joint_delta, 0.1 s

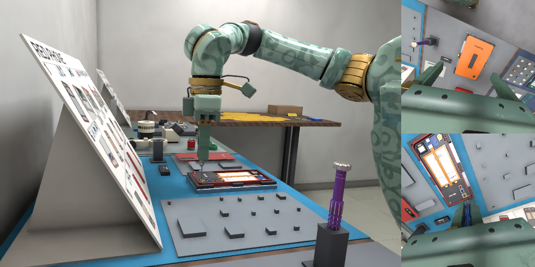R joints 136 43 -121 100 -99 91 -140, 568 -245 79, 0 0 -100, 32 95 0, 13. L joints 138 44 -95 97 159 -128 101, 535 224 234, 0 0 -100, 0 100 0, 110. Torso joints 142. Base. Camera 807 268 221, -40 -90 -18, -91 40 5

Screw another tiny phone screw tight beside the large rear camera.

R499499500500500499502487 L500500500499500500500500 B500500500
